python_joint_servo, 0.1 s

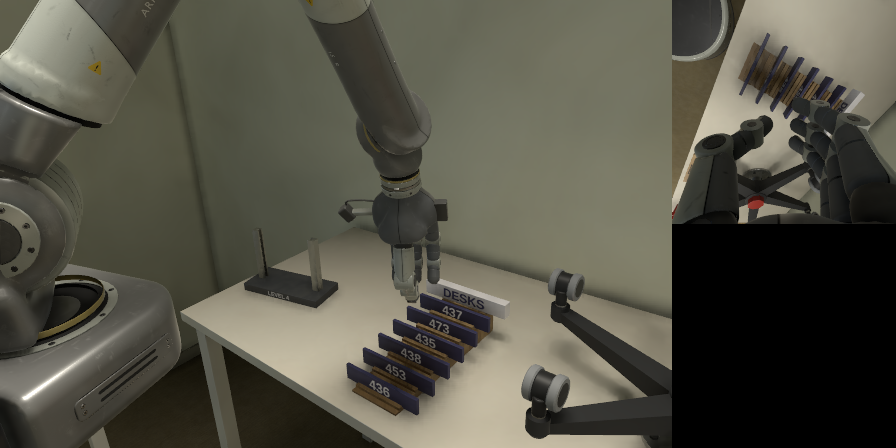R joints 43 33 19 117 -20 25 -33, 542 -216 217, 20 0 -98, 96 19 20, 23, tips 0 -27 176, 30 19 178, 0 19 178, -30 19 178. Torso joints 907. Base. Camera -210 -495 652, 81 45 -38, 45 -89 -8
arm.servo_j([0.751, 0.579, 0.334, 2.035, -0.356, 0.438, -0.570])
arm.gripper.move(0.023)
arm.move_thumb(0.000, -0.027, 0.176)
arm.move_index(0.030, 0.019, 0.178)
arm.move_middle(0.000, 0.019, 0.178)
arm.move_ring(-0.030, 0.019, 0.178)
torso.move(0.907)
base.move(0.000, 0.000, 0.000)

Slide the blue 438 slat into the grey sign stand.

arm.servo_j([0.631, 0.635, 0.234, 2.029, -0.307, 0.331, -0.366])
arm.gripper.move(0.007)
arm.move_thumb(0.000, -0.013, 0.171)
arm.move_index(0.030, 0.010, 0.175)
arm.move_middle(0.000, 0.010, 0.175)
arm.move_ring(-0.030, 0.010, 0.175)
